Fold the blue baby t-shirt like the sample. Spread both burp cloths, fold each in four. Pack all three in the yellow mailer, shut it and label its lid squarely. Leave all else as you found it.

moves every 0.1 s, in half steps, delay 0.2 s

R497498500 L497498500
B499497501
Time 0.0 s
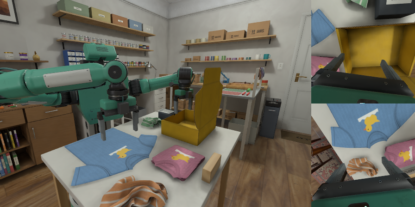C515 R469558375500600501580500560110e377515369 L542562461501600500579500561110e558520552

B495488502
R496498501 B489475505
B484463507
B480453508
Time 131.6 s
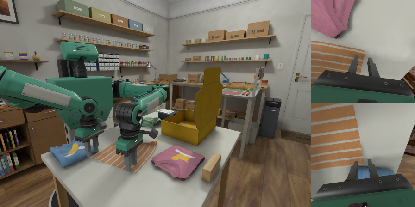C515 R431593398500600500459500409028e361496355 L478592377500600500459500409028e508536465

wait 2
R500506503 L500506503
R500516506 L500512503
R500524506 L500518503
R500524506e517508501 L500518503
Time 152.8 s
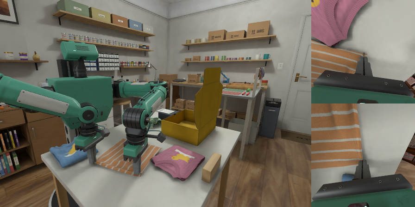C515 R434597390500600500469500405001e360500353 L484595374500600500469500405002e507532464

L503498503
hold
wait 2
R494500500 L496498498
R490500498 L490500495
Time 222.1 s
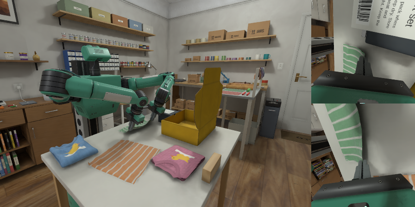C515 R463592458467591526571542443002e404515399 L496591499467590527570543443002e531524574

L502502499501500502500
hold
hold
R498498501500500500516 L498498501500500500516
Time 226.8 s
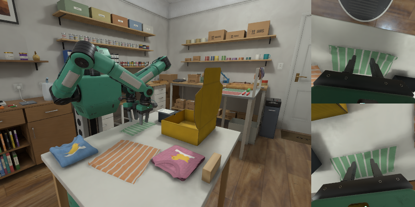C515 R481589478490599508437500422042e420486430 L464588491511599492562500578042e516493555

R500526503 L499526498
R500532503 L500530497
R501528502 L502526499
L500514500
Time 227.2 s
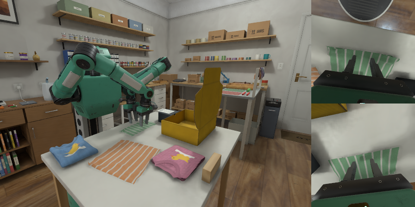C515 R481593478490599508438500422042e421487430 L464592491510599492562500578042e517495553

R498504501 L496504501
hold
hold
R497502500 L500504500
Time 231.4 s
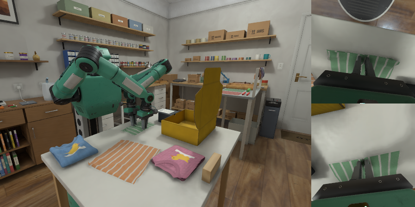C515 R482599479490599508437500422011e424491431 L465597491510599492562500578012e518499551

R499502498500500500509 L498504501
hold
R498502501500500500495
hold
hold
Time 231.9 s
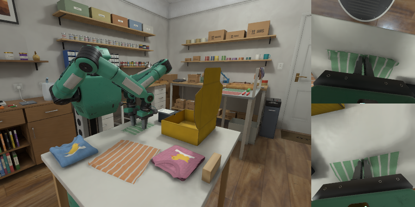C515 R482599479490599508437500422006e424491431 L465597491510599491562500578007e518499551

R499502498
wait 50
R498482501 L500484503e495486507
R500458503 L501460504
R501436504 L501438504502500499495
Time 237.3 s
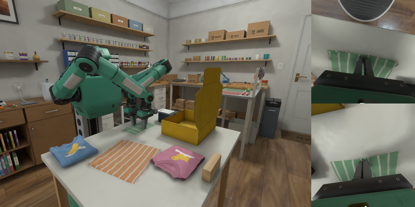C515 R482599479490599508437500422002e424491431 L465597491510599491562500578007e518499551

R500428506 L501428507
R501424507 L502424506500500500500
R502424509e481470509 L505424506
R505432509 L507434508
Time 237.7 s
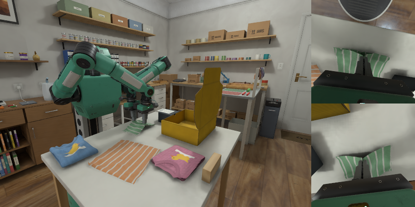C515 R482587479490599508437500422002e420485431 L465586492510599492562500578002e517492557

R508442512 L508444512e494478539
R515456524 L517454522
R527464537 L528462539
R540468555 L542470554
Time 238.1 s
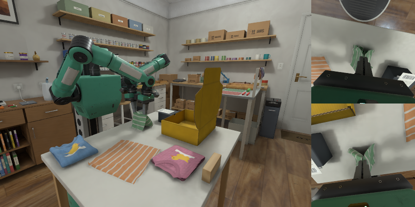C515 R484573481490599508437500422002e417479433 L467572493510599492562500578002e516487566

R547472563 L547474563
R541480557 L540478555
R530486540 L530486540e501514562
R513492521 L514492519
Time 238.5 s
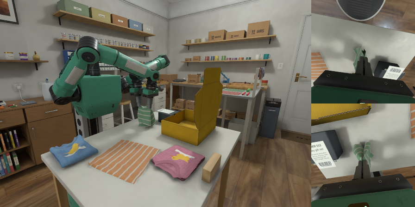C515 R492566491489599508437499422002e423480441 L475565504510599492562500578002e517489584

R501496504
hold
hold
hold
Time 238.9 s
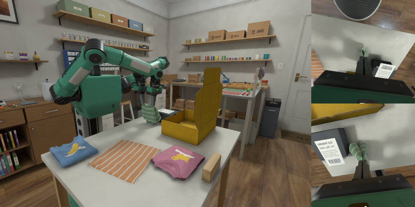C515 R496564497489599508437500422002e426481446 L479563509510599492562500578002e517490593

hold
hold
hold
hold
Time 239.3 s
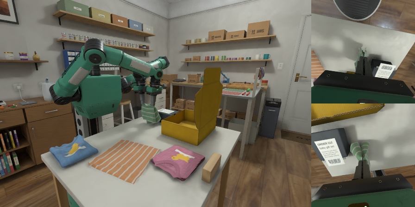C515 R496565497489599508437500422002e426481446 L479563509510599492562500578002e517490593

hold
hold
hold
hold
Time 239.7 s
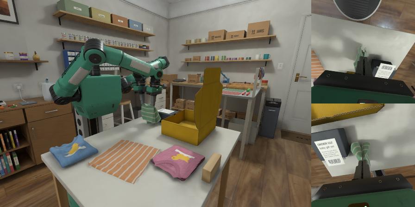C515 R496565497489599508437500422002e426481446 L479563509510599492562500578002e517490593

hold
hold
hold
hold
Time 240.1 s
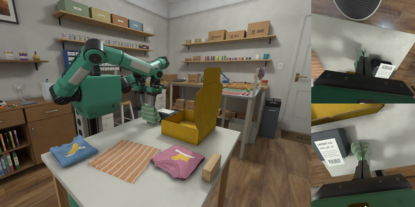C515 R496565497489599508437500422002e426481446 L479563509510599492562500578002e517490593

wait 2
R497490487491500489500 L500496484491500489500
R495480470484500479500 L501494467484500479500
R492468457481500475500 L499492453481500475500
R492464448481500475500 L498490443481500475500
R497464444479500476500 L502492438479500476500
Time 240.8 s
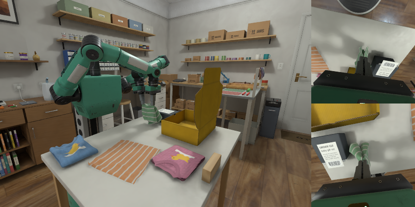C515 R496562493499600501437500422002e423477446 L480563505519597485562500578002e517488590

R497462442479500476500e450454509 L505492435479500476500e481472442
R494460441481500475500e445454510 L506492437481500475500
R492460446481500475500 L503490439479500473500
R494466450479500476500 L500492445479500473500
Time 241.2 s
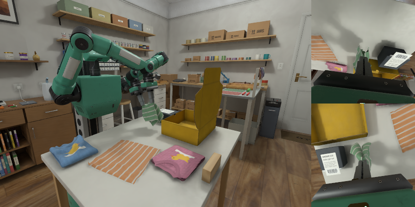C515 R496556482515598488437500422002e412466447 L481562493534590473562500578002e513482579

R496472456479500476500 L501492452481502475500
R495478467481500475500e468476515 L502494466481502475500
R496484480482500476500e480486507 L500496479480500477500
R496492493488500486500e493494504 L496498490487500485500
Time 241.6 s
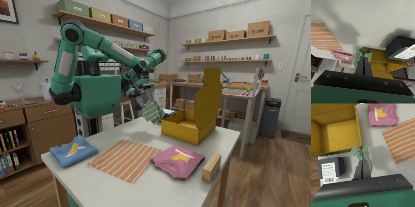C515 R495549471534590472437500422002e401458451 L482560480551576459562500578002e509478566

R499496498
L498498501
hold
hold
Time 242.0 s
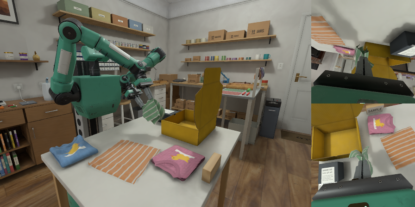C515 R495547469542584466437500422002e398455452 L482560478558567454562500578002e506476560

hold
hold
hold
hold
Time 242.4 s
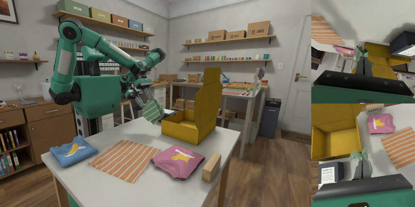C515 R495547469541585466437500422002e398455452 L482559478558567454562500578002e507476560

hold
hold
hold
hold
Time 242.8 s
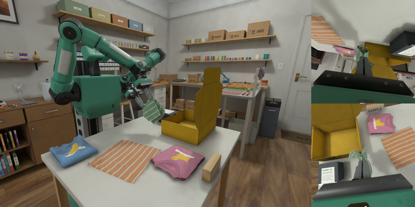C515 R495547469541585466437500422002e398455452 L482559478558567454562500578002e507476560

hold
hold
hold
hold
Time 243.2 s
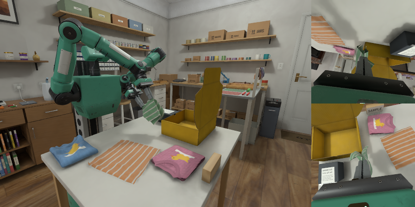C515 R495547469541585466437500422002e398455452 L482559478558567454562500578002e507476560

hold
hold
R500506503505500506500 L497500505507500508500
R504514507512500514500 L499502511513500515500
R506522510516500518500 L500506516514500519500
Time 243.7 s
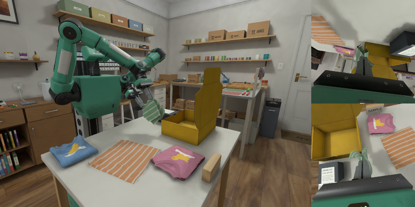C515 R495547469541585467437500422002e398455452 L482560479557568454562500578002e507476560

R508526512516500518500 L500508518514500519500
R506526513514500517500 L497506518514500519500e511510528
R506524513513500518500 L497504518516500518500
R504518510514500519500 L496502514514500517500
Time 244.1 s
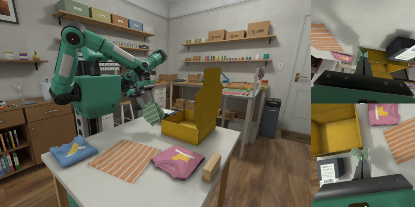C515 R497552471530593476437500422002e404461446 L482561482547580462562500578002e510479566

R502512506514500517500 L498502510513500518500
R500504500509500511500 L498500504508500512500
R497500500
hold
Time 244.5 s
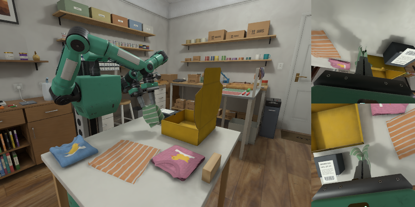C515 R498556473518597485437500422002e410468441 L482562484538588470563500578002e512481571

L496498501
hold
hold
hold
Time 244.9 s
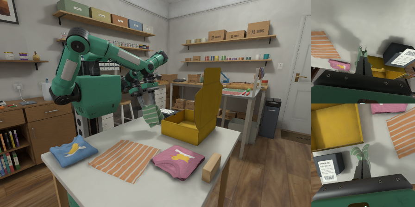C515 R498556473517598486437500422002e411469441 L482562485536589471563500578002e512481572

hold
hold
R500500518 L500500516
R503500534499500498500 L503502534500500497500
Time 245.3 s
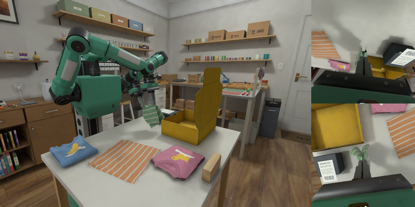C515 R498556473517598486437500422002e411469441 L482562485536589471563500578002e512481572

R505502549497500497500 L505504549
R505502551 L505504551497500497500
R504506544499500496500 L505506543
R501508528 L502510527500500497500e501504523
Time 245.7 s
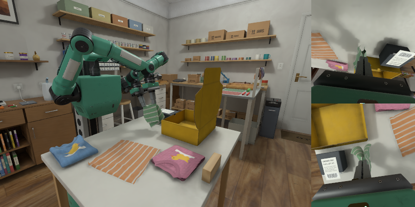C515 R499557479517597485437499422002e413469445 L483563491537588471563500578002e513482577

R491514505505500496500 L494516505506500495500e497494481
R483522483509500495500 L484524488510500494500e494490444
R475532466512500492500 L476532473512500495500e492490417
R470540460513500494500 L471538467513500494500e487494403
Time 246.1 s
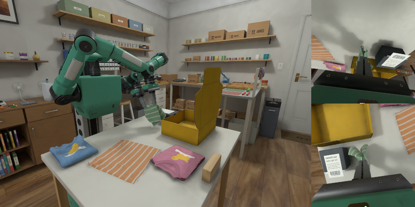C515 R499559485520597486437502422002e415469448 L483566497539587471563497578002e514483581

R465544459518502493500 L469540464516502491500e482498391
R463548455520504493500 L467540462520506493500e475504389
R462548453523506493500 L467540462523506493500
R461550452525506492500 L467540462525506492500
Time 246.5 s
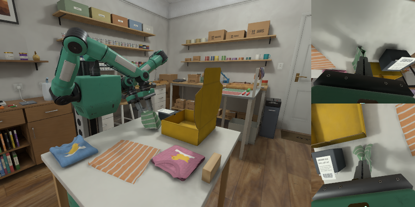C515 R493568477525597497437514424002e410471437 L478574489543588481563485576002e510481561

R462550451526508493500 L467540462523510493500
R461552452526510496500 L467538462526512496500
R463550455526512499500e462548429 L470536468526512499500
R466546461526512499500 L472534471526512499500
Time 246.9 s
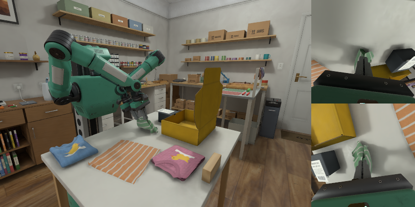C515 R485579466530594513434531432002e401477421 L471583481547588494566469568002e504483539

R471542467524512500500 L478528474523512499500
R474540470523512502500 L480522477521512500500
R476532476521512500500 L484516482520512501500
R480524483520510501500 L487512488520512501500
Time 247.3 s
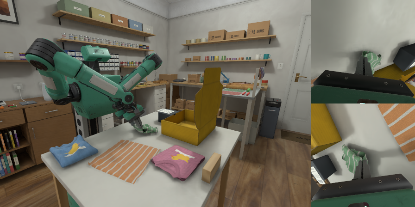C515 R478589458532591527428542445002e393487406 L466590474548588507571457556002e498490523

R489512491513506499500 L492506494513508502500
hold
L501498504500500500500
R500498506498500501500
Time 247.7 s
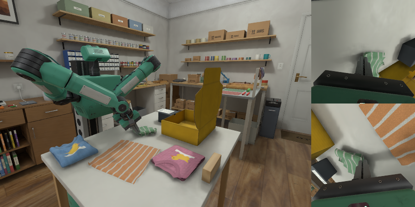C515 R475594454534587536425548454002e386497398 L464593472547587514575452545002e495494517

hold
L498500501500500500516
hold
hold
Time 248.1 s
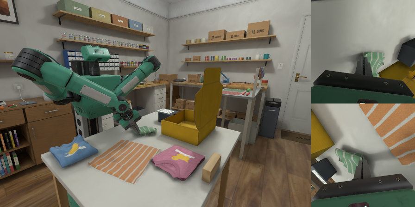C515 R475594455534587536425548454002e387497398 L464592472547587514575452546002e495494517

hold
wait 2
L498494501
L492482499
L483470499e487482501
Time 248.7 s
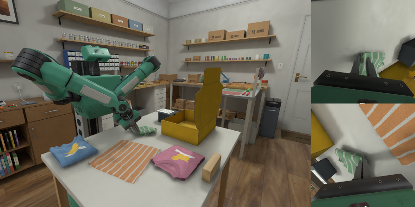C515 R475594455534587536425548454002e387497398 L464593472547587514575452545018e495494517

L479462497
L485462497498498501497
L500470500494496511500
L517478504487492519496
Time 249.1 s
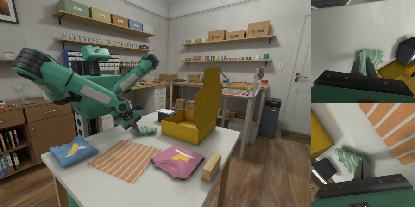C515 R475594455534587536425548454002e387497398 L460586471547587514575452546017e493491517

L532480509486492523500
L542482511487492522500
L553484512487492522500
L559486513486490523496
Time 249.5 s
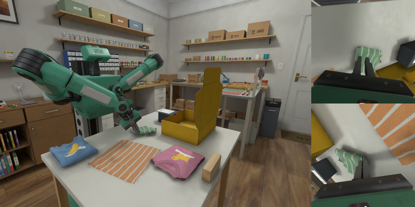C515 R475594455534587536425548454002e387497398 L465582472535593508578466553011e501490526

L561488513484490522500
L561490513486492520495e548526586
L557492511487492522500e542528582
L555496508489492520500
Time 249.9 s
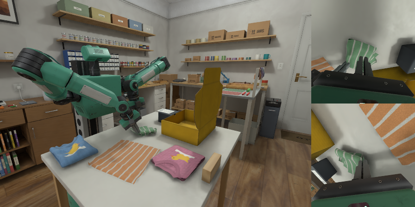C515 R475594455534587536425548454002e387497398 L477579474519598500578485560000e514494545

L552504505496496514500
L551512504502498509500
L548518503505500506500
L547522502505500506500
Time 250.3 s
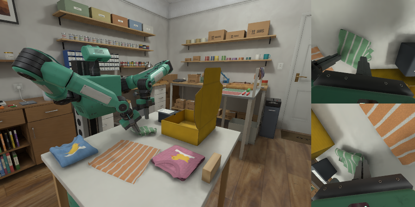C515 R475594455534587536425548454002e386497398 L489579475506600495577498564000e521500559

L540522503505500506500
L528516502505500506500
L514508501
hold
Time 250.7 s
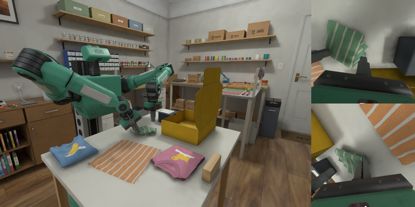C515 R475594455534587536425548454002e387497398 L498584476501600499577500564000e524506562

hold
hold
hold
L496510498492504509500
L493522495485506519500
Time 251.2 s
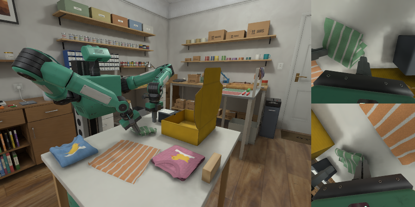C515 R475594455534587536425548454002e387497398 L500585476500600500577500564000e525507562

L493532495481508524500e519548531
L493534495481508524500
L492532494481510524500
L493526495483508523500
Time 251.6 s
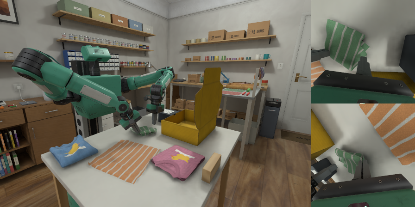C515 R475594455534587536425548454002e387497398 L499589475489599492578514560000e528514567

L497514497488504513500
hold
hold
hold
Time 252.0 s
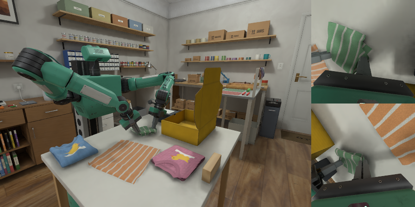C515 R475594455534587536425548454002e387497398 L498594474474595483578531554000e530523573

L498502501
L498506501
L497508503
L498506501
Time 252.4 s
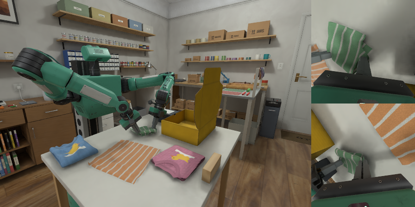C515 R475594455534587536425548454002e387497398 L498594473474595482578532553000e530524573

L498504501
hold
hold
hold
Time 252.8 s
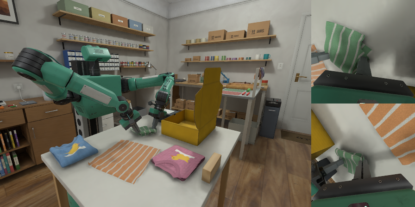C515 R475594455534587536425548454002e387497398 L498596473474595482578532553000e530524573

hold
hold
L497502500
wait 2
L494502505
L491502511
L486502515
L485502516
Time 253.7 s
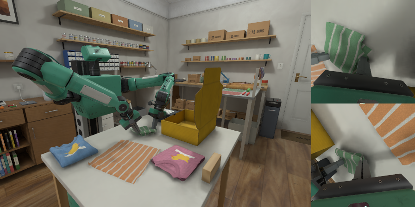C515 R475594455534587536425548454002e387497398 L497596474474595481578532554000e530524573

L485502516
L483502517
L482500516e498496501
L481500514501502502500e498492501
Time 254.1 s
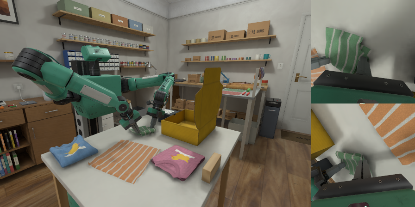C515 R475594455534587536425548454002e387497398 L495596477474595481578532553000e531524575

L479500513e500496503
L479500513500500500500
L482500510
L487498509
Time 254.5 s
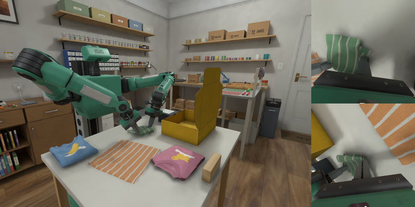C515 R475594455534587536425548454002e387497398 L491596480473595482578532553000e530523576

hold
hold
hold
R498498501500514500500e501496502
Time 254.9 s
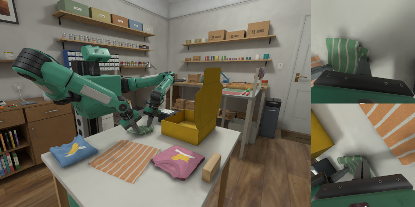C515 R475594455534587536425548454002e387497398 L489596481473595482578532553000e530523577

R498498501502528499500e504484510
R498498501502534499500e507472518
R497498500500532500500e511470522
R497498500498532501500e514470525
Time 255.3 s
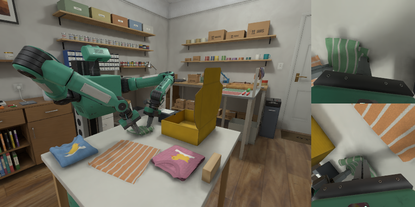C515 R475594455538587532420548464002e387495399 L489596481473595482578532553000e530523577

R498498501500532500500e514474525
R498498501499534498500e513482518
R498498501499534498500e511496506
R498498501500534500500e508514493 L497500500
